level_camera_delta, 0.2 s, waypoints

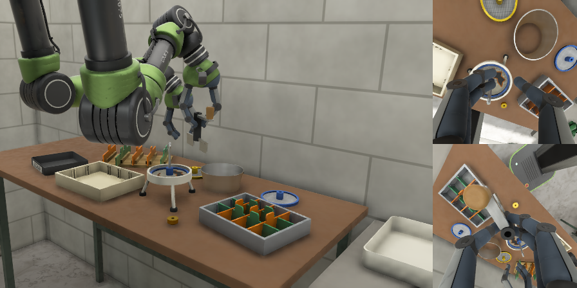R -37 197 990, -3 100 0, -99 -3 -16, 6, tips 0 -11 145, 12 12 145, -12 12 145. L -98 291 1258, 13 99 8, 97 -11 -21, 30, tips 0 24 146, 12 -23 147, -12 -23 147. Base. Camera 497, 1 25 97, 100 -3 0

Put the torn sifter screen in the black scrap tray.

R500500500500500500494t500527485i500474485m500474485 L476482464495498518501t500500500i500500500m500500500 B500500500
